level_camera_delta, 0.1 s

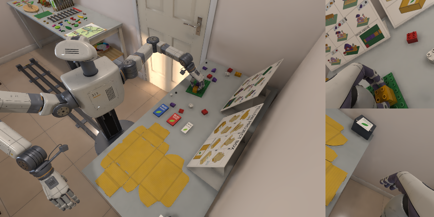R -420 800 190, 0 100 0, 66 0 -75, 96, tips 15 -12 123, 21 106 124, 4 106 125, -13 107 122, -28 104 102. L 224 883 903, -1 100 -1, -89 0 45, 25, tips 15 -25 124, 25 -65 126, 6 -66 125, -10 -42 56, -22 -41 51. Base. Camera 930, -2 78 63, 100 2 0

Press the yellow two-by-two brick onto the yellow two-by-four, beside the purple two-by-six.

R500500500 L499508500500499501485t504467487i496521492m500515493r500500500l501501500 B500500500
